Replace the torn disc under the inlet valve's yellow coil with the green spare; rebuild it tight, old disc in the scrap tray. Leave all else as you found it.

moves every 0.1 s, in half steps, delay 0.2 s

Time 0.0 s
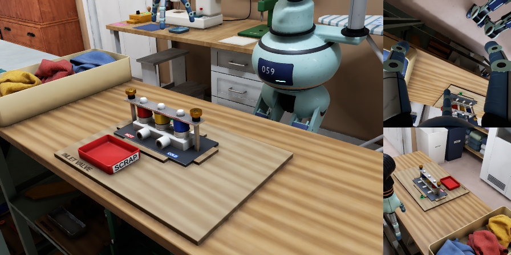C528 R478557556500600500574500433142t500418647i571541647m429541647e549444559

hold
B505501500
B518505500
B533509501
B543512501
B545513501
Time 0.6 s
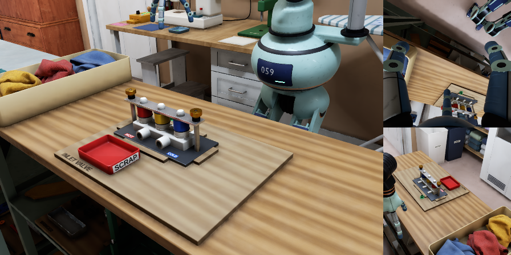C528 R475556551500600499574500433142t500418647i571541647m429541647e546444552

B538511500
B523506500
hold
hold
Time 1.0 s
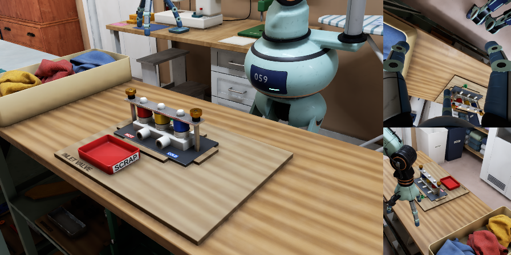C528 R467557534500600500575500433142t500418647i571541647m429541647e538444537

hold
hold
hold
hold
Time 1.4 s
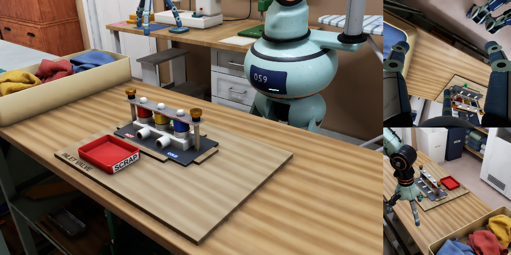C528 R467556535500600500575500433142t500418647i571541647m429541647e539444538

hold
hold
hold
hold
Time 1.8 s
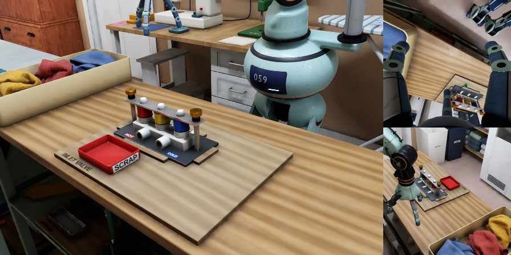C528 R467557535500600500575500433142t500418647i571541647m429541647e539444538

hold
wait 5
R499502489500508500500t500504500i496498500m504498500
R499502475500520500500t500512500i490494500m510494500
R498504458500538500500i490494500m510494500
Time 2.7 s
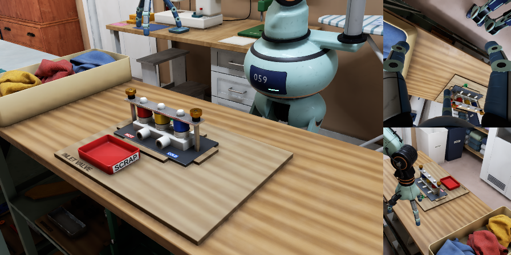C528 R467557534500600500573500432142t500419647i570540647m430540647e538444537

R496506445500558500500t500510499i491495499m509495499
R495506431500578500500t500507500i491495500m509495500
R495506425500590500500t500506500i490495500m510495500
R494508422499598501500t500505500i490494500m510494500
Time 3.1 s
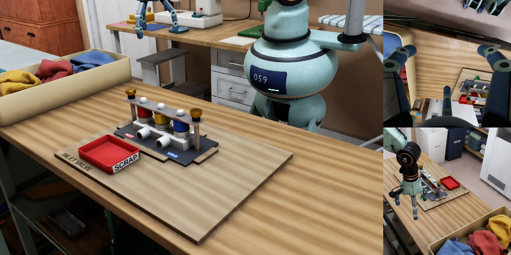C528 R466558523500600500539500408117t500433646i557533647m443533647e537446534

R494508422499600501500t500506500i490494500m510494500
R494508422499602501500t500507500i490494500m510494500
R496508421497602500500t500508500i490494500m510494500
R494508422497600500500t500508500i490494496m510494496
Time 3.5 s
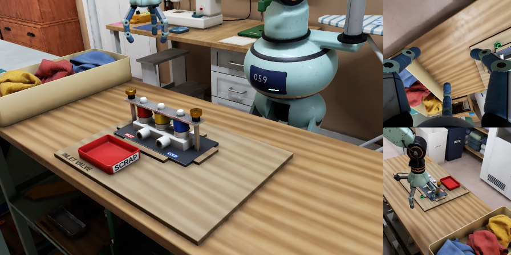C528 R465559506499600501467501406094t500440647i546526647m454526647e534448528

R494508422499602499500t500509500i490494492m510494492
R494508422500602500500t500509500i489494488m511494488
R496508424499600501500t500509498i489494489m510494489
R496508421499602501500t500512493i490494493m510494493
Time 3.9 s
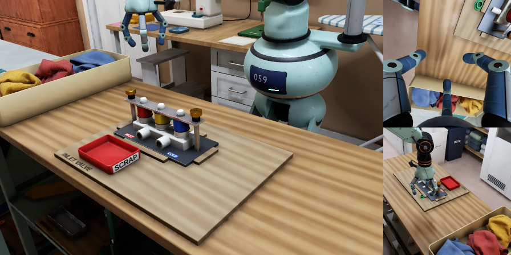C528 R464561489500600501411501454066t500451647i532519640m468519640e530453521

R494506422499602501500t500512490i497498497m503498497
R494508422497602500500t500513488i496498499m504498499
R494508422497602500500t500511492i498499500
R494508422499600501500t500508496i498499500
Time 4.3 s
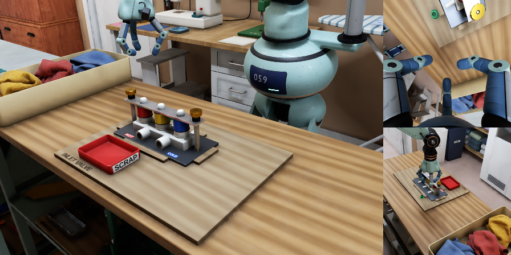C528 R463563472500600501404500528044t500466637i525514633m475514633e527458513

R496508424499596501500t500504501i490494495m510494495
R496506432499584501500t500494503i499500500m501500500
R496506442499568501500t500498499
R496504456500546500500t500502498i505503502
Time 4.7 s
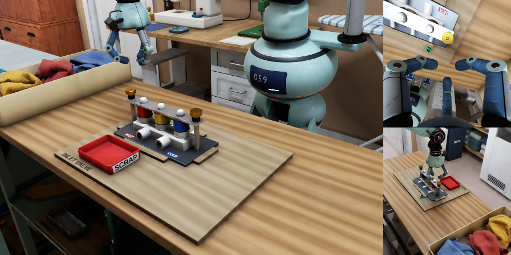C528 R463564455500600501445500583030t500472635i518510630m482510630e524465505

R497504470499528499500i503501501
R499502486497514500500
Rm499500500
R500498500
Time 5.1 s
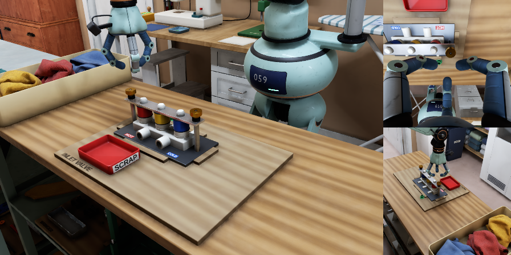C528 R462565449501600500467500594036t500473633i522513632m478513632e522469502

hold
R500502500
R493518502
R486538504501500501500
R485556502
